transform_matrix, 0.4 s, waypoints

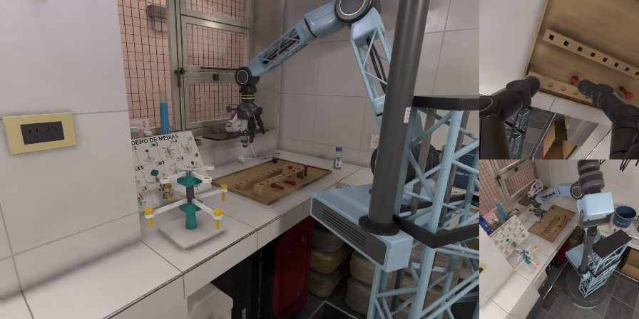R 633 260 248, 5 -5 -100, 72 -69 7, 49, tips 0 -37 176, 30 125 157, 0 35 178, -30 124 157. Base. Camera -502 727 503, 90 -34 -27, -35 -94 1
matrix: 0.690 0.722 0.053 0.633 0.724 -0.688 -0.050 0.260 0.000 0.073 -0.997 0.248; gripper: 0.049; thumb: 0.000 -0.037 0.176; index: 0.030 0.125 0.157; middle: 0.000 0.035 0.178; ring: -0.030 0.124 0.157
base: 0.000 0.000 0.000

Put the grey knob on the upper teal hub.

matrix: 0.602 0.796 0.064 0.741 0.798 -0.601 -0.048 0.161 0.001 0.080 -0.997 0.217; index: 0.030 0.124 0.157
